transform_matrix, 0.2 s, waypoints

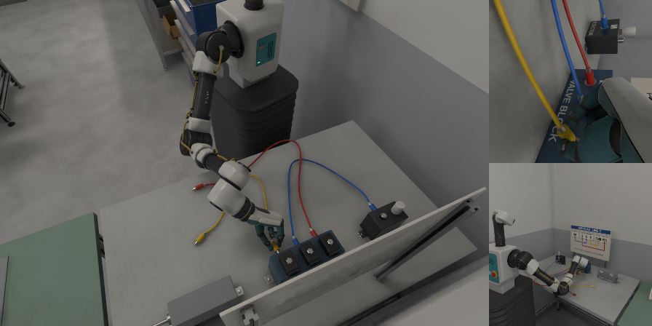R 602 -361 910, 65 -17 -74, 27 96 1, 4, tips 12 33 124, 16 59 125, 7 45 63, -10 43 56, -22 42 51. Base. Camera 807 -585 1700, -51 33 -80, 57 82 -3
matrix: -0.716 0.267 0.646 0.602 0.204 0.964 -0.172 -0.361 -0.668 0.009 -0.744 0.910; gripper: 0.004; thumb: 0.012 0.033 0.124; index: 0.016 0.059 0.125; middle: 0.007 0.045 0.063; ring: -0.010 0.043 0.056; little: -0.022 0.042 0.051
base: 0.000 0.000 0.000

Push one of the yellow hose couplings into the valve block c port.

matrix: -0.715 0.267 0.646 0.606 0.202 0.964 -0.175 -0.362 -0.669 0.006 -0.743 0.910; gripper: 0.000; thumb: 0.014 0.041 0.122; index: 0.017 0.051 0.123; little: -0.021 0.041 0.051
